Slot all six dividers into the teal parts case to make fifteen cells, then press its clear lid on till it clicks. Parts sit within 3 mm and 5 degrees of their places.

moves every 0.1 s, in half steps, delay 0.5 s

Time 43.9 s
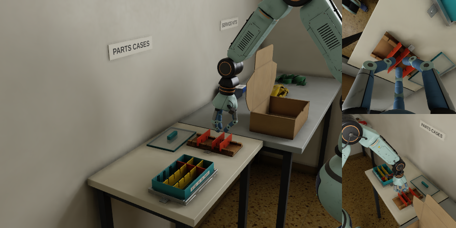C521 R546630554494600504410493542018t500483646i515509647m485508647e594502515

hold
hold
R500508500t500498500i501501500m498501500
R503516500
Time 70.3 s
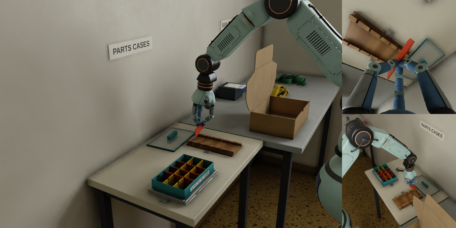C521 R524627561488599509408485537000t500491646i505504646m495504646e585510519

R463500400510442495500
R464500399509444492500
R463500397508444488500
R463502403502446480500
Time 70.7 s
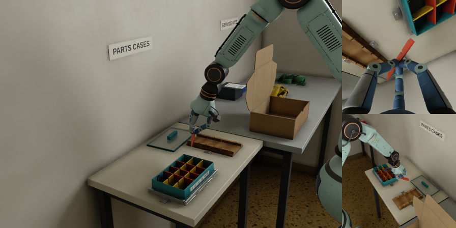C521 R516627539469594515405469496000t500491646i505504646m495504646e588503508

R462502404497450468500
R462502410493456459500
R464502414492462458500
R469506424491470465500
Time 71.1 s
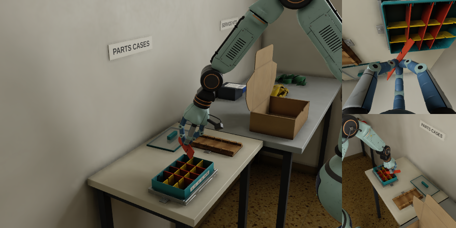C521 R508627517469595509415476454000t500491646i505504646m495504646e585502500

R476510436493478478500
R485510454495484488500
R491510474
R497510489500498500500
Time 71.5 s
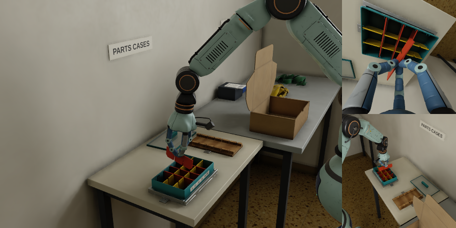C521 R501627496492600499433494426000t500491646i505504646m495504646e575509494

hold
hold
hold
R500500500
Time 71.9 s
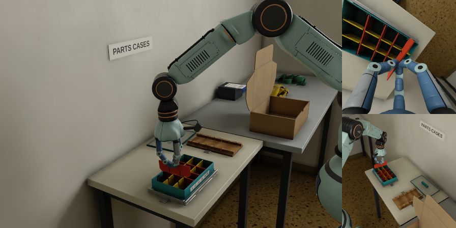C521 R496629483508600495445501416000t500491646i505504646m495504646e565519488

hold
hold
R499500501496500502500
R496500507492500503500
R496504510493500505500
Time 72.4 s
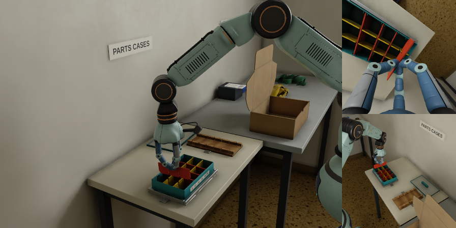C521 R496630483508600495445501416000t500491646i505504646m495504646e564520488

R499508504
R501510499
R501512499
R500512500
R500512500
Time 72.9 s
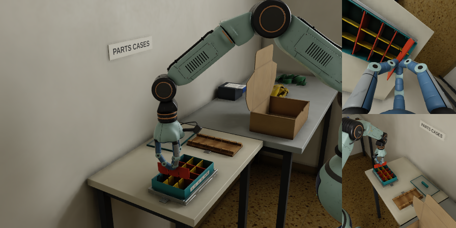C521 R496630483506599492445497416000t500491646i505504646m495504646e564520489

R501510499
R500510500
R497510503
R493508505
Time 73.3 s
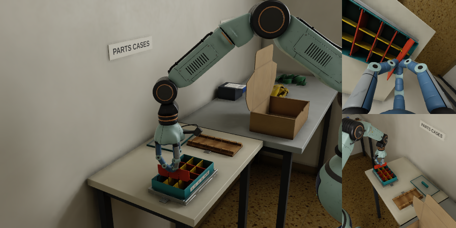C521 R496633483506599491445496416000t500491646i505504646m495504646e564521489

R495508503
R499510501
R500512500
R501512499502498504500
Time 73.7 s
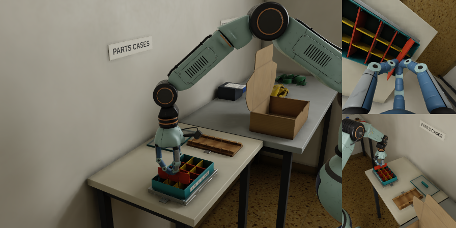C521 R496635483506599491445496416000t500491646i505504646m495504646e563522489

R503510497505498507500
R503510497506500508500m528483474
R503512497506502508500
R503512500505500507500
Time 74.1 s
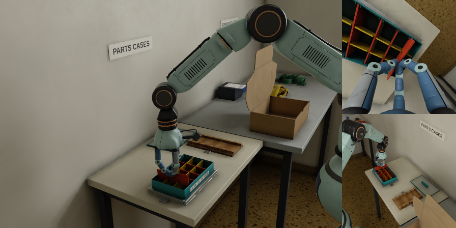C521 R495637484506599491445496416000t500491646i505504646m495504646e562523490

R501510499503500505500
R501510499
R500510500
R500512500
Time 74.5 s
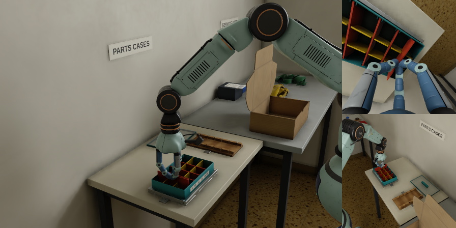C521 R496639483501600494446496416000t500491646i505504646m495504646e563522489

R500512500
R500508500
hold
R500502500
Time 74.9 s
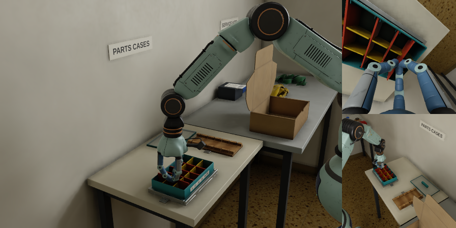C521 R496642483498600496446496416000t500491646i505504646m495504646e563522488

hold
Rt500524484i472483475m527483475
R500500500t500512494i485491490m514491490
R499498499t500499500i500500501m500500501
Rt500498500i502501500m498501500
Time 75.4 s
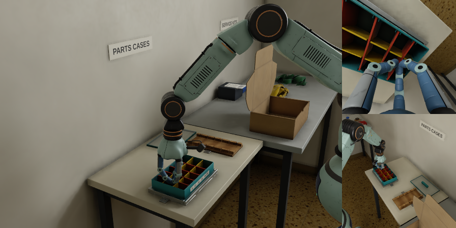C521 R496644483498600496446496416000t500491646i505504646m495504646e562523488

R499496499t500496499i503502499m497502499
R499496499t500494499i507503499m493504499
R499494499t500493500m493503500
R500490500t500497501i506502501
R500482500m495502502
R500464503m495501502
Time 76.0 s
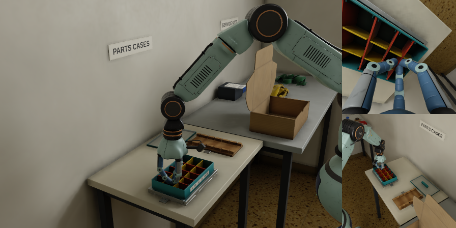C521 R496643483498600496446496416003t500488647i507505647m493505646e562523488

R499444507500502500500m498500501
R501446535500512506500
R500466578501524517500
R502484606504532528500m501500500
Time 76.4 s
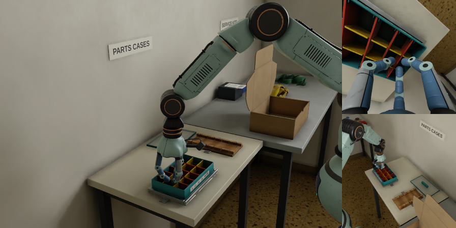C521 R496641483498600496446496416016t500482647i513508646m487508646e563522488

R502494612505540537500
R502500609503544535500
R502502612502548531500
R501502613497552521500
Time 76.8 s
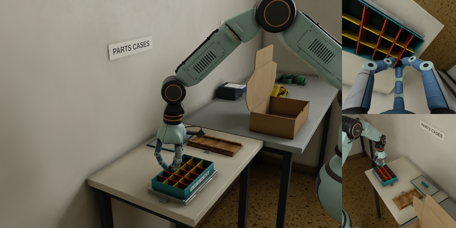C521 R495631488494600497441494420018t500483647i514508646m485509647e567517489

R499500612492554509500
R498500613489554506500
R498502613489554506500
R498500616489554503500
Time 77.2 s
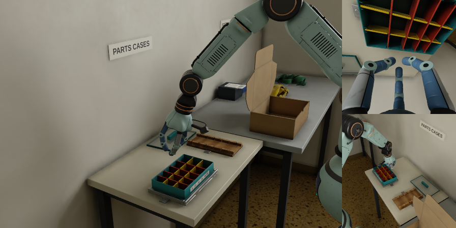C521 R495630513470595505422478441018t500483647i514508646m485509647e575510498

R498500616487552499500
R497502615482550490500
R495502614477548477500
R495506602477540472500
